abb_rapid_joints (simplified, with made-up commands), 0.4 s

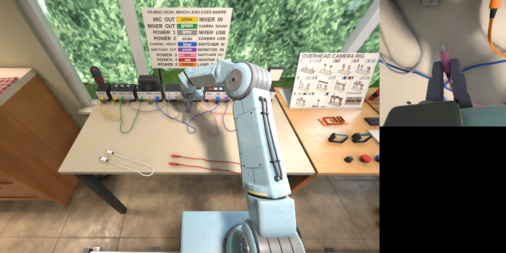R joints -1 55 31 75 -51 53 14, 701 198 873, 24 6 -97, 24 -97 0, 11. Torso joints 484. Base. Head 0 49. Camera 18 184 1469, 66 0 -75, 0 -100 0
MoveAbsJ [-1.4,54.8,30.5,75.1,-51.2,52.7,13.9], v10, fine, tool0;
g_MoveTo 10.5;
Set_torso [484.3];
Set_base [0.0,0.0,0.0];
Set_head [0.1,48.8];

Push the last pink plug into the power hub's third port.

MoveAbsJ [-10.1,61.7,22.5,61.1,-52.4,53.0,28.9], v200, fine, tool0;
g_MoveTo 0.3;
Set_base [0.0,0.1,0.0];
Set_head [0.0,48.8];
